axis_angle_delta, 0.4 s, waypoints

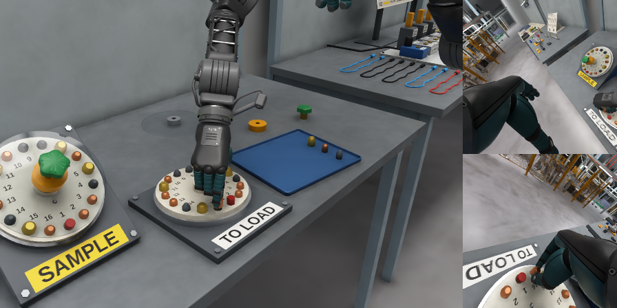R 566 -86 66, 0 0 -100, 82 57 0, 5, tips 16 32 124, 16 58 126, 7 45 64, -10 43 57. L 499 94 436, 0 0 -100, -100 0 0, 96, tips 15 12 123, 21 -106 124, 4 -106 125, -13 -107 122. Base. Camera 1038 378 507, -65 -60 -47, -68 73 1

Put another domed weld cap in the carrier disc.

right position: 0.1 -0.1 -0.4; gripper: 0.1; thumb: 0.0 0.6 -0.2; index: 0.1 -0.6 -0.2; middle: 0.0 -0.1 0.3; ring: 0.0 -0.1 0.2
left position: 0.0 0.0 0.0
base: 0.0 0.0 0.0
